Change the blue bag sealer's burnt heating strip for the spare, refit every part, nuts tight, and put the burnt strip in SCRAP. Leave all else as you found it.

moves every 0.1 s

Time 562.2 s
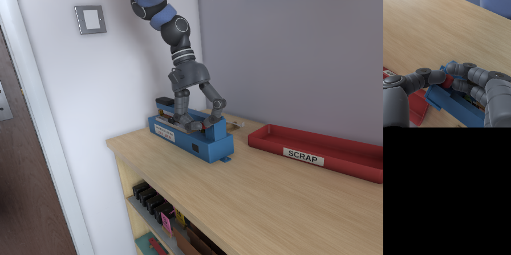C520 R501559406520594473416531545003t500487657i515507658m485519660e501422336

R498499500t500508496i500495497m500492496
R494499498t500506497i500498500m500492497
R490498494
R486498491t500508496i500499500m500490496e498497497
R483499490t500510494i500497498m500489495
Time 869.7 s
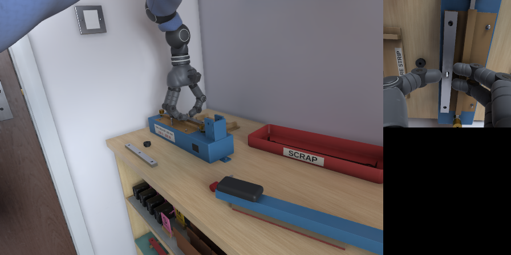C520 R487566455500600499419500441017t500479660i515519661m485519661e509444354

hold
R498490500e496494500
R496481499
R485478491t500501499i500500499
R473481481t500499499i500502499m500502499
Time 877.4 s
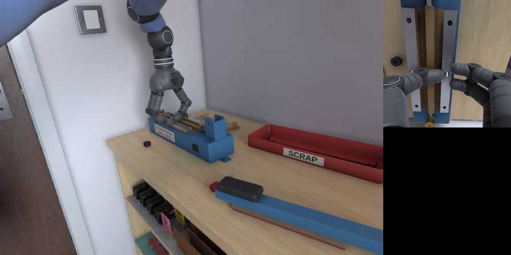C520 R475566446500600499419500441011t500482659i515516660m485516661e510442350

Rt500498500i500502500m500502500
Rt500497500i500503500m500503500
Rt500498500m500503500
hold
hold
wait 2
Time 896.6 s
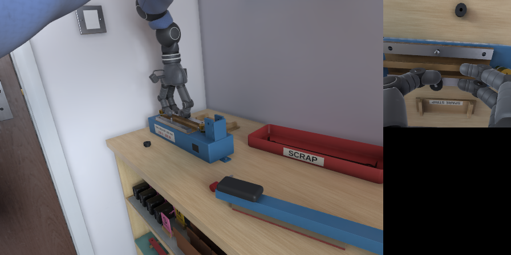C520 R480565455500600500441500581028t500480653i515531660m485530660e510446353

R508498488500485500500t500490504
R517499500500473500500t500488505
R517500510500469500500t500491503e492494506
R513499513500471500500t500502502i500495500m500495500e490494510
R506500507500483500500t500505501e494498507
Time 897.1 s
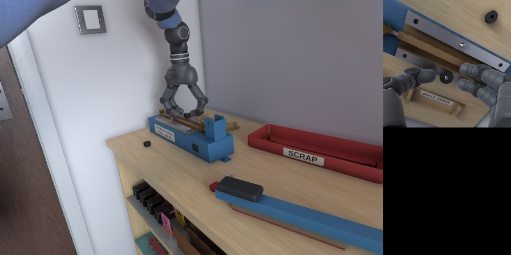C520 R487565455500600500412500548037t500470658i515530660m485529660e508442352

R502502501500495500500i500495500e500503504
R499502500t500503500i500495500m500495500
Ri500495500
R498499500t500502500i500495500m500495500
Rt500503500i500495500m500495500
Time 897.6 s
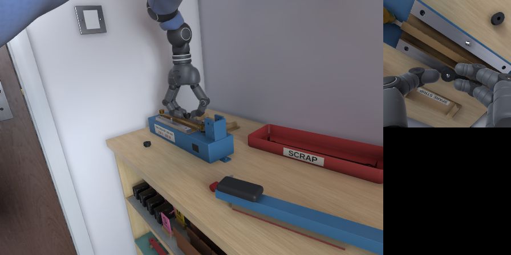C520 R488565455499600500410500544024t500476659i515522660m485522660e508442352

Rt500503500i500495500
Rt500503500i500495500m500495500
Rt500504500i500495500m500495500
Rt500504500i500495500
Rt500499500i500501500m500495501
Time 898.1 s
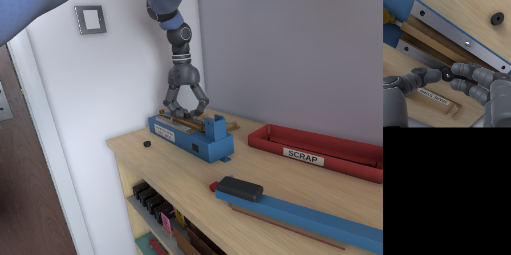C520 R488565455500600500410500544014t500480659i515516661m485515660e508442352

Rt500504497i500496498m500497498
Rt500512493i500490495m500492495
Rt500515491i500487493m500490493
Ri500489494
R498498500500504500500t500515493i500487494m500488494
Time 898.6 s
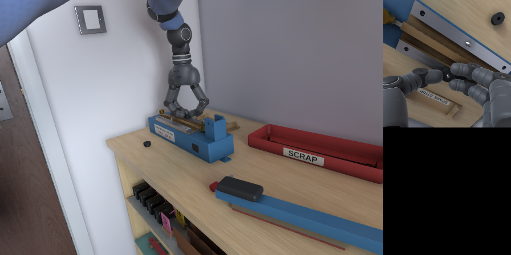C520 R488566455500600500410500545010t500481657i515515659m485514659e508442352

R498498500500522500500t500516492i500485493m500487493
R498498500500539499500t500518490i500484492m500485492e509515501
R498499500500546499500t500519489i500484491m500484491
R498499500500543500500e509515501
R498498501500526500500i500485491
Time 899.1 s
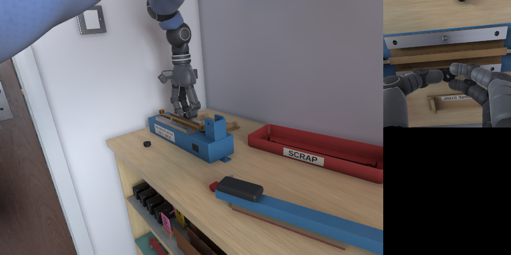C520 R488566455500600500458500591009t500482658i515513660m485514660e512448352

R498498501500509500500
hold
hold
R498499501500515500500
R498499501500528500500
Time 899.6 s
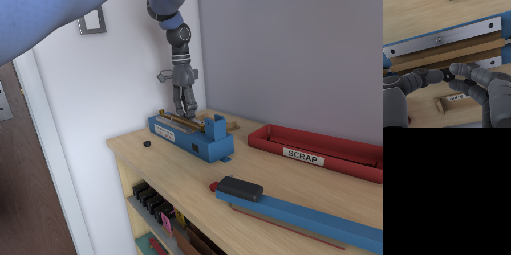C520 R488566455500600499474501596009t500482658i515513660m485514660e513450352

R498498501500521500500
hold
hold
R499499501501501500500t500514492i500489494m500487493
Rt500505498i500496498m500495498e499497499
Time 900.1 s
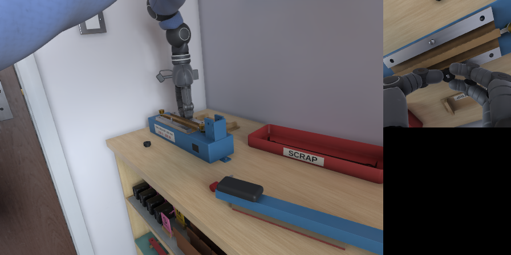C520 R487566455500600499485501599009t500482658i515513660m485514660e514452353

R499498501t500499500i500501500m500501500e496493500
Rt500498500i500502500m500502500e497496501
Rt500497500i500503500m500503500
Rt500497500i500505500m500504500
Rt500493500i500511500m500509500
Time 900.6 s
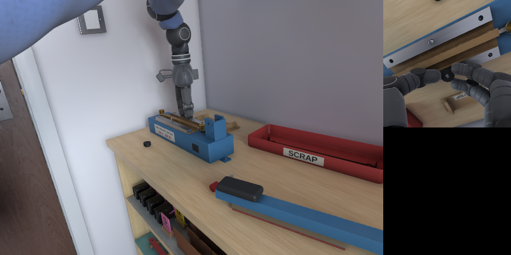C520 R487565455500600500486500599018t500477658i515517660m485518660e513449352

Rt500493500i500512499m500507500
Rt500497500i500507500
Ri500502500
R498499500500497500500
R499498500500482500500t500501500i500499500
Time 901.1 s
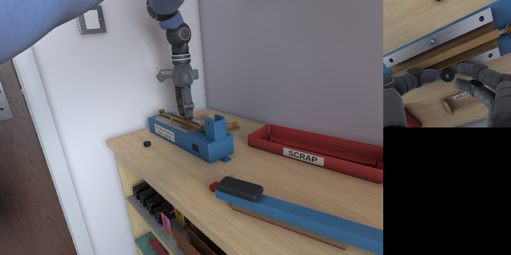C520 R487565455500600500480500598029t500473658i515526660m485524660e513449352

R499498500500466500500i500499500
R499497500500459500500e490487502
R499497501500457500500
R499497501500457500500
R500498500500460500500e490487502
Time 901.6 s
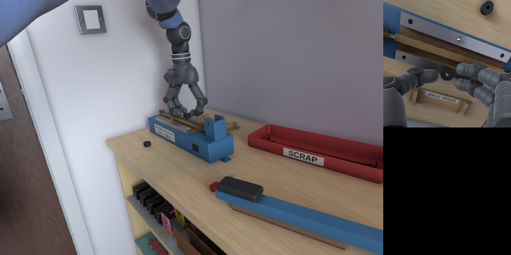C520 R488565455500600499417500556028t500474658i515525660m485525660e508442352

R499500500500476500500t500502499i500498499m500498499
R498501500501492500500t500503501i500497501m500496500
R499502500t500504501i500496501m500495500
Rt500504500i500496500m500495500
Rt500504500i500495500m500495500
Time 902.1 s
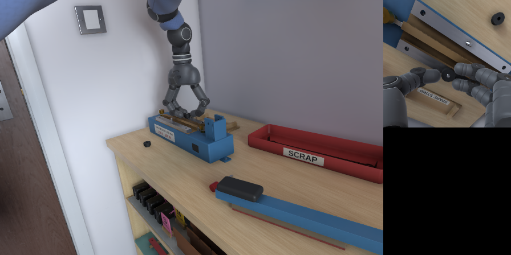C520 R488565455499600500410499543019t500478659i515521660m485519660e506440352

Rt500503500i500495500m500495500
Rt500503500i500495500m500495500
Rt500498500i500495500m500495500
Rt500500499i500499499m500499499
Rt500508495i500494496m500494496
Rt500516491i500488493m500489493
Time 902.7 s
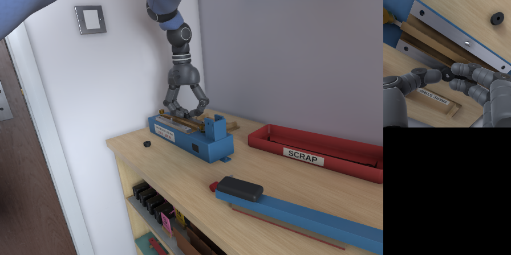C520 R488566455499600500410499544012t500480658i515516660m485515660e506440352

R499499500500503500500t500520488i500484491m500485491
R498498500499520499500t500518489
R497498500499538499500t500518490i500484492m500484492e508514502
R497498500500546500500
R498498500500545500500m500483491e512517499
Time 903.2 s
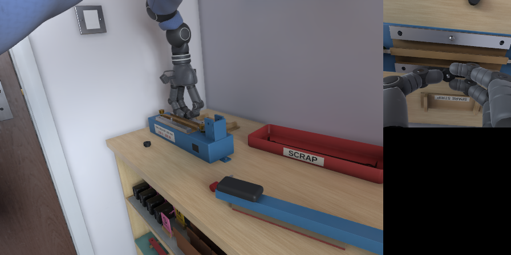C520 R488565455500600500446500584009t500482658i515513660m485515660e510445352

R498499501500529500500t500519489
R498499501
hold
hold
R499499501501516501500
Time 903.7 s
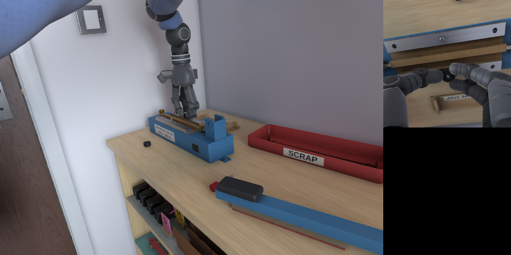C520 R488565455500600499462501592009t500482658i515512660m485515660e511447353

R498499501501529501500
R499499501500522500500e505508501
R500499502500509500500i500489492m500480489
hold
hold
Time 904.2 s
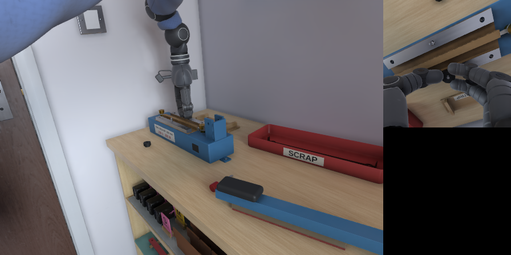C520 R487565455501600500485501599009t500482658i515510660m485516660e513449353

Rt500510495i500495496m500489495
Rt500499500i500499500m500499500
Rt500498500i500502500m500501500
Rt500497500i500504500m500502500
Rt500497500i500505500m500503500
Rt500493501i500515500m500507500
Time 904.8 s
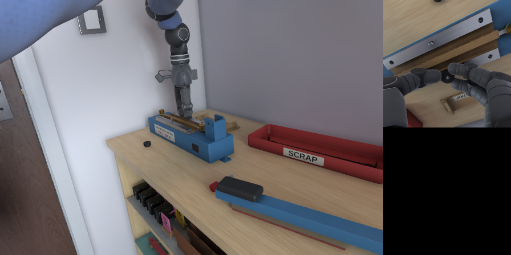C520 R487565455500600500485500599014t500478658i515510659m485519661e513449352

Rt500492500i500518500m500508499
Rt500497500i500516500m500505499
Ri500505501m500501500
R498498500t500502500i500499501m500499500
R498494500
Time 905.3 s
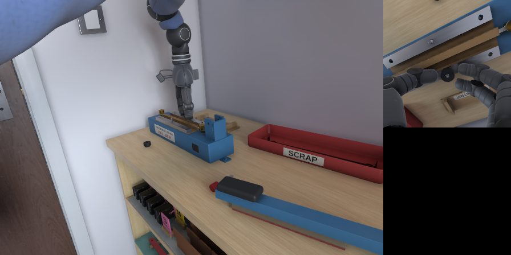C520 R488565455500600500486500599030t500473658i515527660m485525660e513450352

R499488500
R490483497500497500500i500499500
R475481493500491500500i500499500
R461484488500485500500m500499500e491485497
R452492485500481500500t500504498i500496498m500496498e490486500
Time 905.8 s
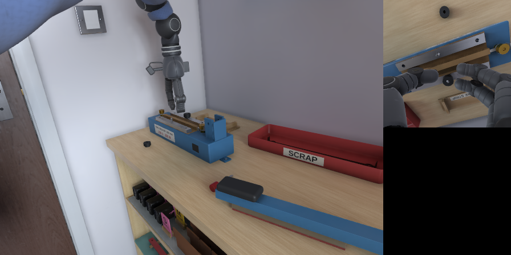C520 R478558452500600500474500596028t500474658i515525660m485525660e510444350

R449500484500480500500t500502499i500498499m500498499
R449507484499480500500t500505498i500496498m500496498
R456518487499483501500t500499501i500501501m500501501
R467532491499487501500e501514514
R480538494500492501500e503519515
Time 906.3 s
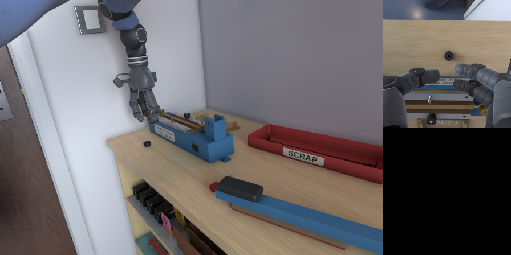C520 R455566443500600500443500582024t500476658i515523659m485523659e507443354

R490535497t500499501
R497524499
R499510500500500500500
hold
hold
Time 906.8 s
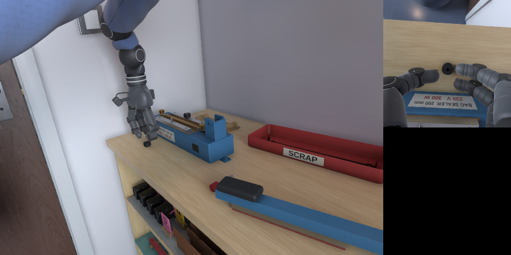C520 R453577442500600500441500581026t500475658i515523660m485523660e509449358

hold
R499510500
R499520500
R499518500
R499509500
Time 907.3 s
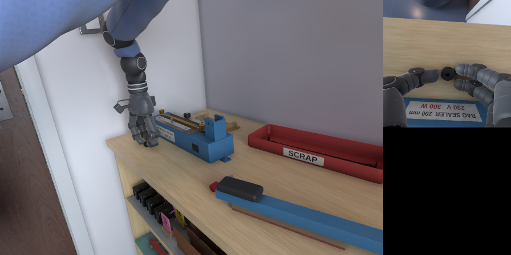C520 R453583442500600500441500581026t500475658i515523660m485523660e510454360

R498503499
hold
hold
Rt500505500i500496500m500496500
Ri500495500m500495500
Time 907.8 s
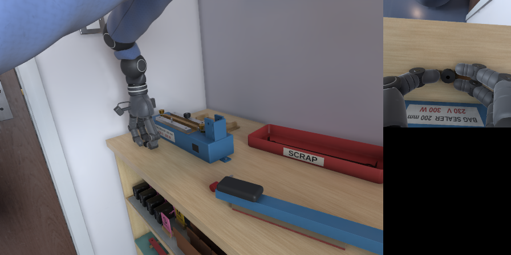C520 R452584442500600500441500581022t500477659i515522660m485522660e510454360

Rt500505500
Rt500503500i500495500m500495500
Rt500503500i500495500m500495500
Rt500498500i500495500m500501500
Rt500499500i500500499m500499500
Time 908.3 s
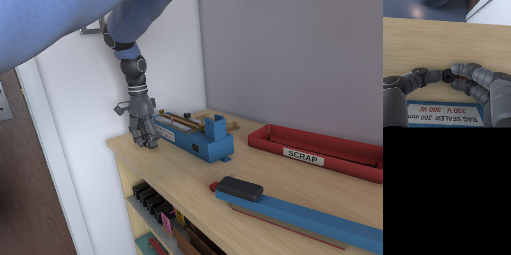C520 R452584442500600500441500581015t500480659i515516660m485518660e510454360

Rt500501498i500500499m500498499
Rt500504498i500500499m500497499
Rt500503499m500498499
Ri500499500
R499496500m500498499e499497499
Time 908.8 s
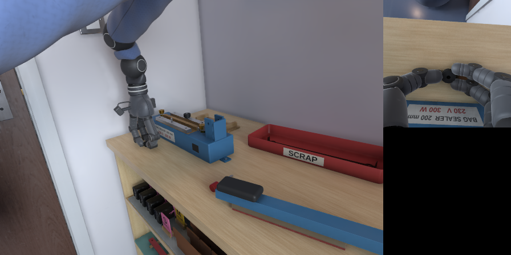C520 R452584442500600500441500581014t500481658i515516660m485517660e510454360

R499493500t500503499i500498499m500497499
R499490500i500497499
R499488500
R499485500
R499484501m500496499
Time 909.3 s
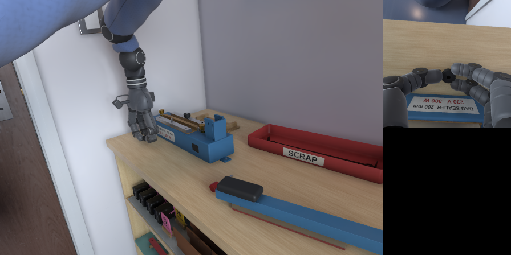C520 R452579442500600500441500581013t500481658i515516660m485517660e509451358

R499489501
hold
hold
R499489500
R500478500e496487493
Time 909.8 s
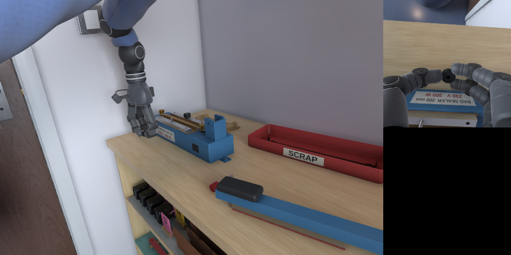C520 R453573442500600500441500581012t500481658i515516660m485516660e509449357

R503468500e495481489
R509465501m500497498e497482486
R522470503t500503499e500487485
R533478505i500497499m500496498e503492485
R538486505e505497488
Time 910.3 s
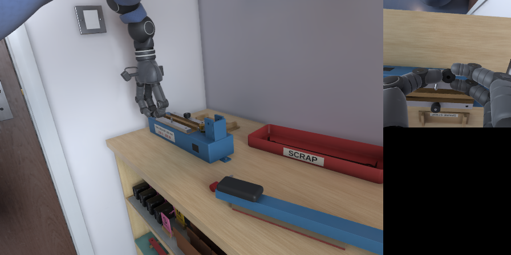C520 R464558444500600500441500581012t500481658i515515660m485516660e508440349

R536494505t500504498e506500491
R526504503
R516510502
R507507501
hold
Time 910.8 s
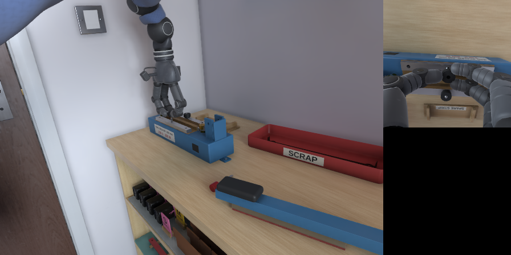C520 R475561446500600500441500581012t500481658i515515660m485516660e511441347

hold
hold
R499501501
R499504501
R499505500
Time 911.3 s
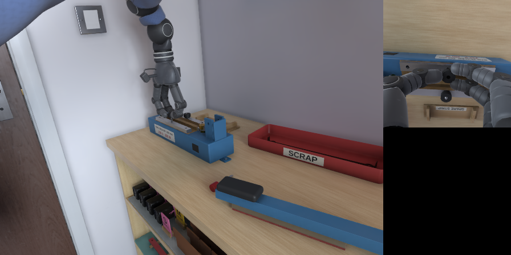C520 R475562446500600500441500581012t500481658i515515660m485516660e511442347

R499504500
R498504500
R498505500
R499505500
R499504500
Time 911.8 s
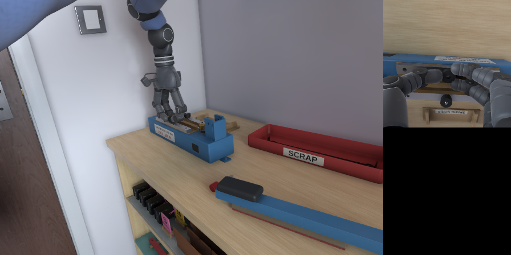C520 R475565446500600500441500581012t500481658i515515660m485516660e512444348

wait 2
Rt500503499i500498499m500497499
Rt500501500i500499500m500499500
Rt500499500i500501500m500501500
Rt500498500i500502500m500502500
Rt500497500i500504500m500504500
Rt500496500i500505500m500505500
Rt500488500i500513500m500513500
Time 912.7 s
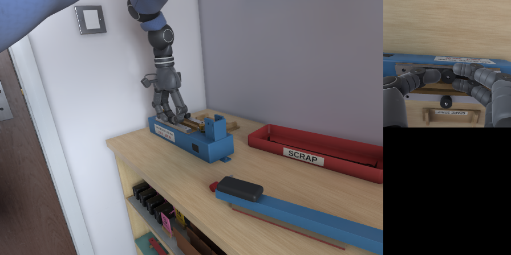C520 R475566446500600500441500581021t500477659i515520660m485521660e512444348

Rt500490500m500511500
hold
Rt500498500
R499498501
R501495505
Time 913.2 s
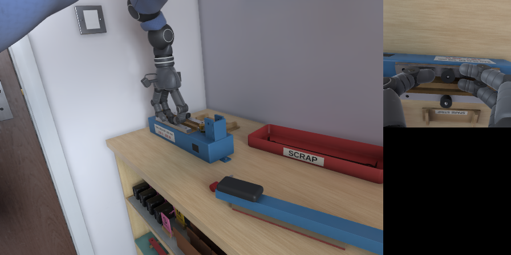C520 R475565446500600500441500581040t500468658i515530660m485531660e512444348

R502493510
R496495511
R488498508e493499510
R484499502
R483498498t500502500
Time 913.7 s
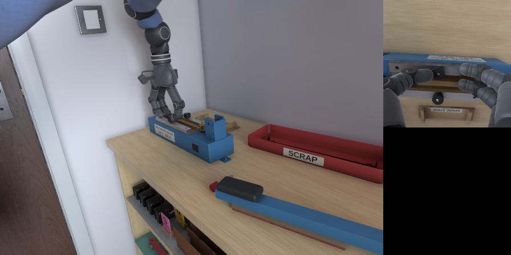C520 R472563449500600500441500581044t500464659i515530660m485531660e509443351

R482500502
R483501509t500506499
R485501515t500509498
R487502514t500513497
R491502491t500514496
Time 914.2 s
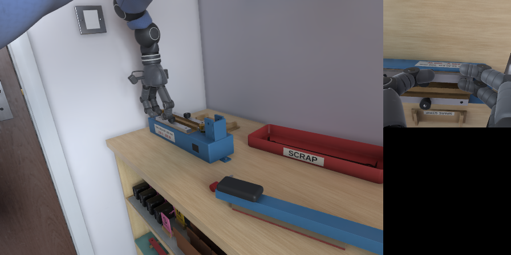C520 R464564452500600499442501581038t500469658i515530660m485531660e506443357

R496501468t500505499e515497474
R525497481t500498500e514498476
R549497509t500496501e508505493
R529500517t500496501e501506505
R493501511
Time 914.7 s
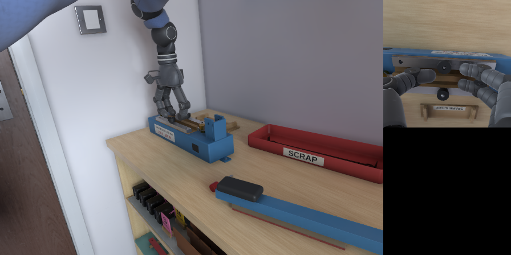C520 R477564449499600500441500581039t500469658i515530660m485531660e510444350

R477498502
R479497497
R482499502t500505499
R484501509t500507498
R485501515t500510497
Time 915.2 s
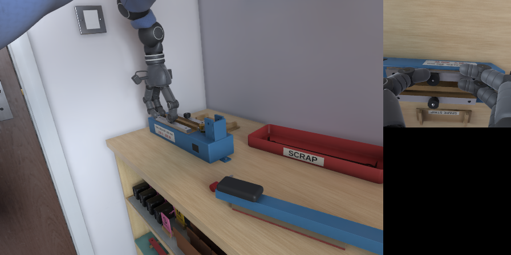C520 R467563450500600499442501581049t500458661i515530660m485531660e508443353

R487502514t500513496
R490501492t500514496e504499493
R496500468t500504499e514496475
R525497481t500498501e515500477
R550498509t500496501e509507493
